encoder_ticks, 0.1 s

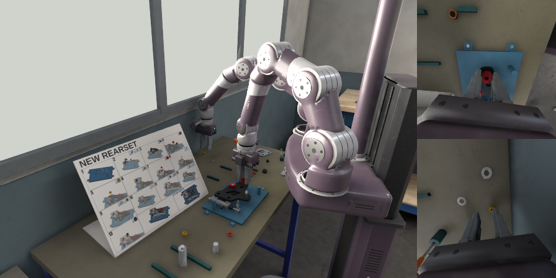R joints 17 51 20 69 0 41 92, 528 -334 51, 0 0 -100, 94 -34 0, 29. L joints -46 26 33 104 0 17 107, 295 -54 61, 0 0 -100, -87 49 0, 25. Torso joints 734. Base. Camera 204 871 623, 23 -89 -39, -97 -25 0
2245,2625,2275,2828,2052,2510,3097,29,1525,2339,2428,3227,2046,2246,3262,25,734,0,0,2048

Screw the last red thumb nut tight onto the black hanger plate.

2245,2624,2275,2828,2052,2510,3097,29,1525,2340,2430,3226,2043,2246,2924,0,734,0,0,2048
